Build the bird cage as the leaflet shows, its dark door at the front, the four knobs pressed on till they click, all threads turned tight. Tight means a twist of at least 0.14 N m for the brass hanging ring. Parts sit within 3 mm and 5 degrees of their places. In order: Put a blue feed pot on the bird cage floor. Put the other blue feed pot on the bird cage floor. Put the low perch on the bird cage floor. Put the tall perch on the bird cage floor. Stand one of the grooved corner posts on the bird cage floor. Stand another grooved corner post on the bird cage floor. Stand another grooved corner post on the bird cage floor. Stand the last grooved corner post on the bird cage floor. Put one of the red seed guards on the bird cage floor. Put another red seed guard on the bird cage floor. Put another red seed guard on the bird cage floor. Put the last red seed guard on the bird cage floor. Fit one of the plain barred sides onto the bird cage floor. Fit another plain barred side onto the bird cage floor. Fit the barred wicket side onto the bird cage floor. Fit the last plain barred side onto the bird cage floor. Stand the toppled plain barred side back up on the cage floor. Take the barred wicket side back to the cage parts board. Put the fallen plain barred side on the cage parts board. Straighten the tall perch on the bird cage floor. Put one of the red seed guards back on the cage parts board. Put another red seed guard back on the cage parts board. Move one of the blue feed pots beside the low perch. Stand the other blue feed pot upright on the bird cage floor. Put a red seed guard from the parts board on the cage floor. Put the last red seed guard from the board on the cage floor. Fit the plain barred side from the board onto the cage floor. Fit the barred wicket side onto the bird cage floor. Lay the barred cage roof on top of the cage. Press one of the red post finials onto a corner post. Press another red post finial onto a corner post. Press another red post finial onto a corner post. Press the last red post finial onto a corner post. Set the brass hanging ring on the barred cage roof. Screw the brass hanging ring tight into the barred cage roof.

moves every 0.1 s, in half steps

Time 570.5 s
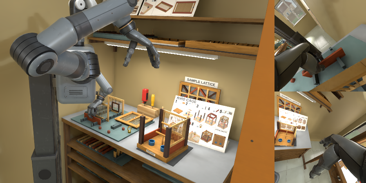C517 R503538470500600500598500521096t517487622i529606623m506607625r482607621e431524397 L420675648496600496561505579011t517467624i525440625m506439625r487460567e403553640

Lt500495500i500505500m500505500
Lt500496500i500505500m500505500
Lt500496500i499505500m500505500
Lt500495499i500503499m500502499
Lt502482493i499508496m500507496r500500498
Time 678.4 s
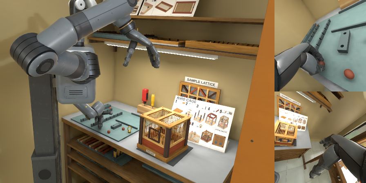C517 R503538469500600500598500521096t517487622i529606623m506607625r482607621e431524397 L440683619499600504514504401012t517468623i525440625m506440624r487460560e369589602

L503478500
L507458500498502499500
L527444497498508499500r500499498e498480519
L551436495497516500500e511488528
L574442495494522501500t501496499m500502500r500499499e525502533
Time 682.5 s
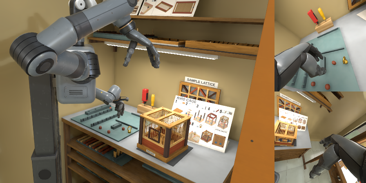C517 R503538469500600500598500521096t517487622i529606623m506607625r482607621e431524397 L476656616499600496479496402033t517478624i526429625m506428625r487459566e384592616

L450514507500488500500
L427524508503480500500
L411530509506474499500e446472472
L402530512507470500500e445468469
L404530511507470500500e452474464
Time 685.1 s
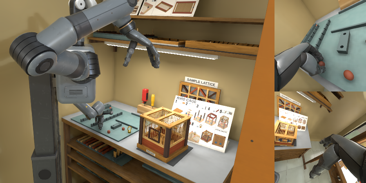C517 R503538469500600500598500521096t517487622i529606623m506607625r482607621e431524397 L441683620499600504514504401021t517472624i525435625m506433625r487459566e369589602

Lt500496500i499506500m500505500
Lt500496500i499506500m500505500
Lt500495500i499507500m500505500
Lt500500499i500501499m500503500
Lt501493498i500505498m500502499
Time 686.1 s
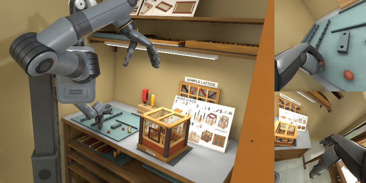C517 R503538469500600500598500521096t517487622i529606623m506607625r482607621e431524397 L441683620499600504514504401011t517468623i525441625m506439625r487459562e369589602

Lr500500497
hold
Lr500499497
L500488500
L501468498
L516446499499502502500r500499498
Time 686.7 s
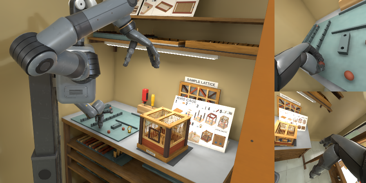C517 R503538470500600500598500521096t517487622i529606623m506607625r482607621e431524397 L441680619499600504514504401011t517468623i525441625m506439624r487458558e368587602

L537432500500506500500e503488520
L560430500498512499500
L579436501498514499500
L588444498499516502500
L595448496499518502500e556534532
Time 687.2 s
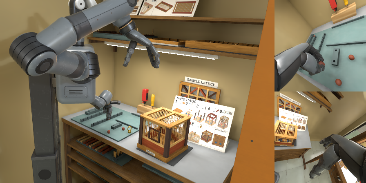C517 R503538470500600500598500521096t517487622i529606623m506607625r482607621e431524397 L458662619499600503504503400011t517468623i525441625m506439624r486458556e374589607

L596450494500520500500e564532535
L595454493500522500500e567530530
L595456493498522499500e571528525
L594454490498522499500e574524525
L594452488498524499500e577520524
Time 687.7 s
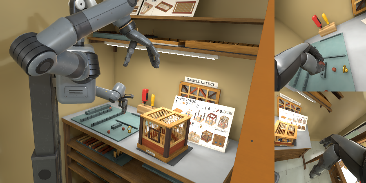C517 R503538470500600500598500521096t517487622i529606623m506607625r482607621e431524397 L485649617500600502484502401011t517468623i525441625m506439624r486458556e393598616

L594450485498526499500
L593450482500526500500
L594450478500526500500
L592452474498526499500
L590454470498524499500e587500510
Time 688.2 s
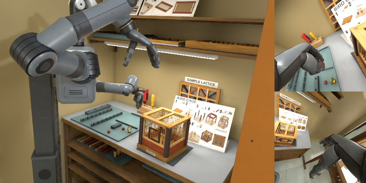C517 R503538470500600500598500521096t517487622i529606623m506607625r482607621e431524397 L511635612500600501460501408011t517468623i525441625m506439624r486458556e416602620

L589458467500522500500
L592460464500520500500
L591464458498516499500
L592468456500512497500
L590472452500510497500
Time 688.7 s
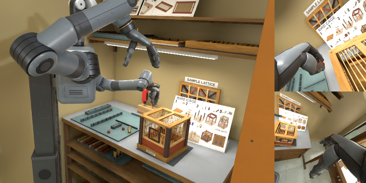C517 R503538470500600500598500521096t517487622i529606623m506607625r482607621e431524397 L536625601500600502445501416011t517468623i525441625m506439624r486458556e443601617

L590474450501508498500e591484471
L589474447501506498500e591478465
L588476446500506497500e585478459
L586480442e581474451
L584482440e578470446
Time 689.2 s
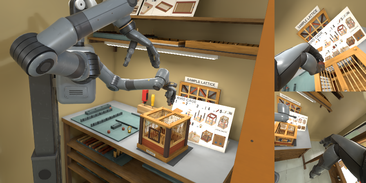C517 R503538470500600500598500521096t517487622i529606623m506607625r482607621e431524397 L561619586501600502440502420011t517468623i525441625m506439624r486458556e467595606

L585484439
L585490436501500498500
L577504440
L568522446
L547534460501500496500
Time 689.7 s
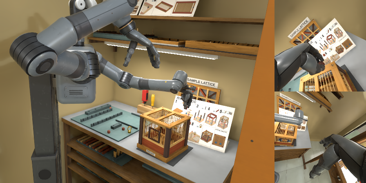C517 R503538469500600500598500521096t517487622i529606623m506607625r482607621e431524397 L583618570500600503440503420011t517468623i525441625m506439624r486458556e486585587

L520538483
L504530498
hold
L499504502
hold
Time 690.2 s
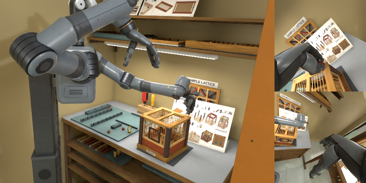C517 R503538470500600500598500521096t517487622i529606623m506607625r482607621e431524397 L585624568502600504440504420011t517468623i525441625m506439624r486458556e487585584

hold
hold
hold
hold
L499506502
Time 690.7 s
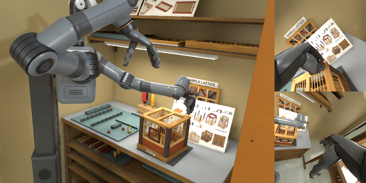C517 R503538470500600500598500521096t517487622i529606623m506607625r482607621e431524397 L585624567502600504440504420011t517468623i525441625m506439624r486458556e486585584

L500512500
L501514498
L500510500
L499510502
L499510502
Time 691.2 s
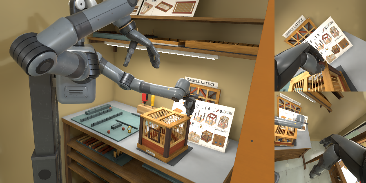C517 R503538469500600500598500521096t517487622i529606623m506607625r482607621e431524397 L585627567502600504440504420011t517468623i525441625m506439624r486458556e486586583

L500508500
hold
hold
hold
Lt502478492i499512495m500512494r500500501
Lt503470487i499516493m500516492
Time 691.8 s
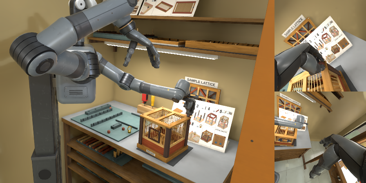C517 R503538469500600500598500521096t517487622i529606623m506607625r482607621e431524397 L586628567502600504440504420010t516467623i524442624m506439624r486458557e486586583

L499508502t503469487
L499518502i499516494m500516492r500499500
L498522499
L497528500t505469486i499515494r500500499
L499530502
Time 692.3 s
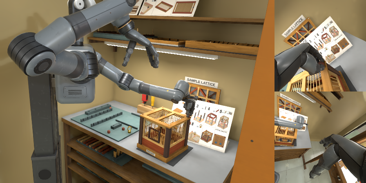C517 R502538469500600500598500521096t517487622i529606623m506607625r482607621e431524397 L585629567504600504440506420009t515467623i524443624m506439624r486457557e486587582

L500526503i499516493m500515493
L500518503
L500508503
L500500503
L499494502e502494507
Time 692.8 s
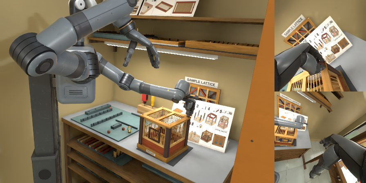C517 R503538469500600500598500521096t517487622i529606623m506607625r482607621e431524397 L585629567502600504440504420009t515467623i524443624m506439624r486457556e486587583

L499492502
hold
hold
hold
hold
hold
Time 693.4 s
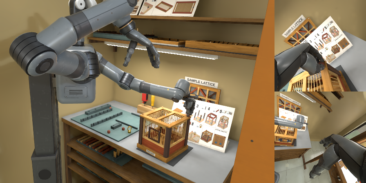C517 R503538469500600500598500521096t517487622i529606623m506607625r482607621e431524397 L585628567502600504440504420008t515466623i524443624m506439624r486457556e486586584

L500506500
L498510499
L498508499
hold
hold
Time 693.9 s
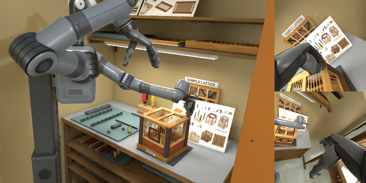C517 R503538469500600500598500521096t517487622i529606623m506607625r482607621e431524397 L585629567503600504440505420008t515466623i524443624m506439624r486457556e486586583

hold
Lt504477491i499512495m500512494
Lt501492498i500504499m500504499
Lt500501500i500499500m500499500
Lt500501500i500499500m500499500
Lt500501500i500498500m500498500
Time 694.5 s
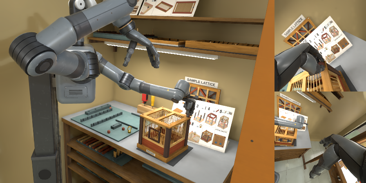C517 R503538469500600500598500521096t517487622i529606623m506607625r482607621e431524397 L585629567503600504440505420013t515469623i525442624m506437625r486457556e486586583

Lt500501500i500498500m500498500
Lt501505500i501492500m500495500r500501502
Lt501510500i501486500m500490500r500501505
Lt501509500r500502506
Lt501505500i501494500m500497500r500502506
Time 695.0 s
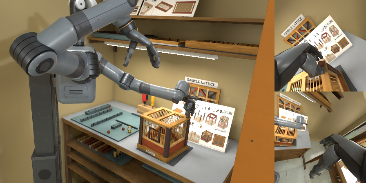C517 R503538469500600500598500521096t517487622i529606623m506607625r482607621e431524397 L585630567502600504440504420034t516478623i526428625m506426625r487459562e486586583

Lr500501505
Li500501500r500500504
L500496500m500501500
L499480502
L498460503
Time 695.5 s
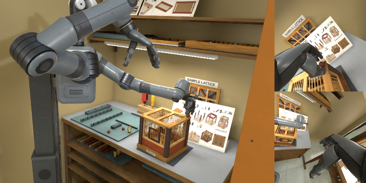C517 R503538469500600500598500521096t517487622i529606623m506607625r482607621e431524397 L585626567502600503440504420034t517478623i526428625m506428625r487460566e486586584

L486452509499500502500
L466454519498502503500
L439470535498502503500
L421486546495504504500e446536569
L411498553494504505500
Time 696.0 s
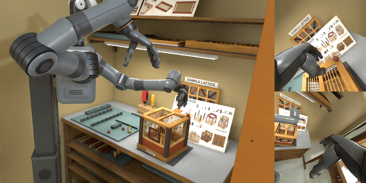C517 R503538469500600500598500521096t517487622i529606623m506607625r482607621e431524397 L571618575501600500438500421033t517478623i526429625m506428625r487460566e479591595

L408506554495504506500
L407512551496504505500
L410514548496504505500
L410516548496502505500e417522551
L410520548496502505500e411516549
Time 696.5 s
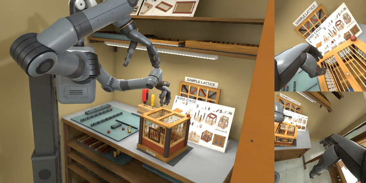C517 R503538469500600500598500521096t517487622i529606623m506607625r482607621e431524397 L546621589497600496436495423033t517478623i526429625m506428625r487460566e457599611

L408526546
L409530545499502504500
L412534542
L414538538499502502500
L415544534
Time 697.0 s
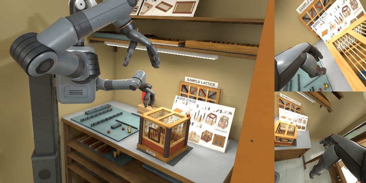C517 R503538470500600500598500521096t517487622i529606623m506607625r482607621e431524397 L521630600496600495435493425033t517478623i526429625m506428625r487460566e429602620

L415550531e395482517
L417554528502500501500e399474512
L418558526503500500500e402472504
L417558521e404470498
L415556514501498498500e409468492
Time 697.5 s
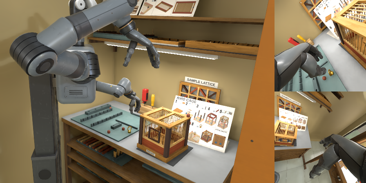C517 R503538470500600500598500521096t517487622i529606623m506607625r482607621e431524397 L498646607496600496435494425033t517478623i526429625m506428625r487460566e401595622

L414554508504496498500e414466486
L413554503505496496500e419464482
L411550499505496496500e422462477
L408548494504494498500e426462472
L407546491504494498500e433464470
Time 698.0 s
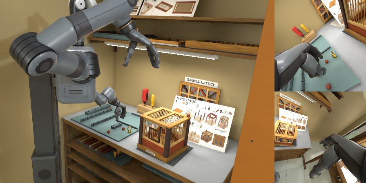C517 R503538470500600500598500521096t517487622i529606623m506607625r482607621e431524397 L474659607499600500438499422033t517478623i526429625m506428625r487460566e379585617

L410548488505494496500e439466467
L424550488505496496500
L440554490502496497500
L465548494
L490536497
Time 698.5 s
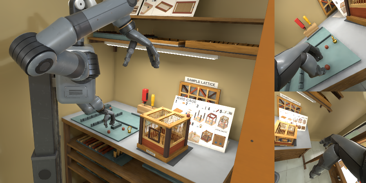C517 R503538469500600500598500521096t517487622i529606623m506607625r482607621e431524397 L457672605502600503440503420033t517478623i526429625m506428625r487460566e368580608

L500520500
hold
hold
hold
hold
hold
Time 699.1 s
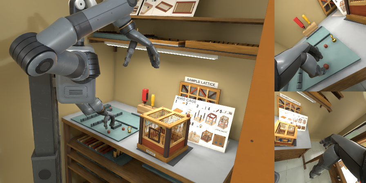C517 R503538469500600500598500521096t517487622i529606623m506607625r482607621e431524397 L458674605502600502440503420033t517478623i526429625m506428625r487460566e368582608

hold
L500520503
L500538503503500500500e511522496
L500542500e514524495
L500534500
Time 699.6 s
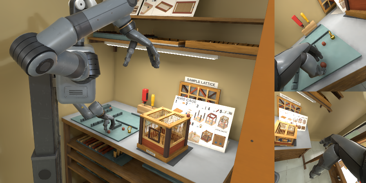C517 R503538469500600500598500521096t517487622i529606623m506607625r482607621e431524397 L458681605502600504440504420033t517478623i526429625m506428625r487460566e370585607

L500518500
L500506500
hold
hold
Lt500498500i500502500m500503500
Lt500496500i500504500m500505500
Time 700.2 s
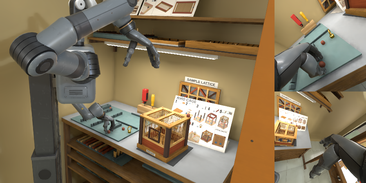C517 R503538469500600500598500521096t517487622i529606623m506607625r482607621e431524397 L458683605502600504440504420031t517478623i526430625m506430625r487460566e370587606

Li500504500m500505500
Lt500496500i500504500m500505500
Lt500497500i500504500m500505500
Lt500497500i500504500m500505500
Lt500497500i500505500m500505500
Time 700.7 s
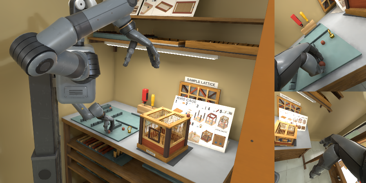C517 R503538469500600500598500521096t517487622i529606623m506607625r482607621e431524397 L458683605502600504440504420019t517472623i525436625m506438625r487460566e370587606

Lt500497500i500505500m500505500
Lt500496500i500505500m500505500
Lt500501500i500503500m500501500
Lt501495499i500502499m500502499
Lt501488497i500504498m500504497r500500497
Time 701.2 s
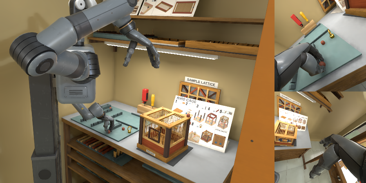C517 R503538469500600500598500521096t517487622i529606623m506607625r482607621e431524397 L458683605502600504440504420014t517471623i525440625m506441625r487460566e370587606

Lt502483495i500506497m500507496
Lt501485496r500500497
Lt501485496i499508498m500507497r500500497
Lt501486496r500500497
Lr500500497
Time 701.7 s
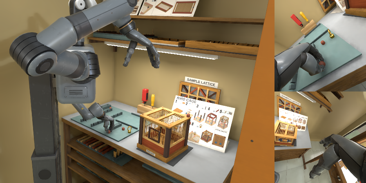C517 R503538469500600500598500521096t517487622i529606623m506607625r482607621e431524397 L458683605502600504440504420012t517469623i525440625m506442624r487460561e370587606

L500496500r500500497
L503480500
L508458499r500499498
L528440496
L550432493e515504516
